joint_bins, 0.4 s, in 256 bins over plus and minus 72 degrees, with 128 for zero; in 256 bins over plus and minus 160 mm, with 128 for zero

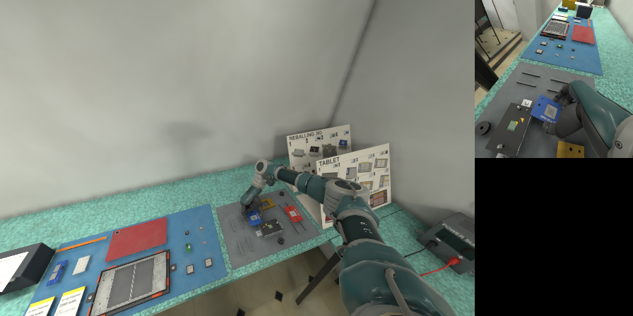R joints 63 47 -80 62 115 -84 -63, 490 -252 22, -48 -7 -88, 14 98 -15, 30, tips 15 16 124, 15 76 125, 6 44 67, -10 40 59, -21 40 54. Torso joints 768. Base. Camera 135 -37 651, 75 -29 -60, -37 -93 0

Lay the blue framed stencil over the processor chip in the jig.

130 128 129 128 128 126 129 39 128 128 128 128 128 128 128 128 126 128 129 126 128 128 127 128 128 128 128
